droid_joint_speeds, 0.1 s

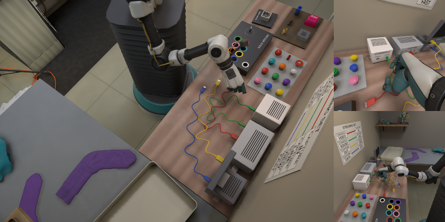R joints 13 16 112 -10 -85 73, 510 -361 97, 40 17 -90, 43 -90 2, 17, tips 17 25 106, 17 69 108, 7 44 74, -10 40 66, -21 39 60. Torso joints 309. Base. Camera 369 -938 1012, -17 39 -91, 97 22 -9

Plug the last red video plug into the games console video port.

[-0.21, 0.32, 0.21, 0.70, 0.17, -0.38, 0.82, 0.000, 0.000, 0.000, 0.000, 0.000, 0.000, 0.000, 0.000, 0.000, 0.000, 0.000, 0.000, 0.000, 0.000, 0.000, 0.000, 0.000, 0.000, 0.00]
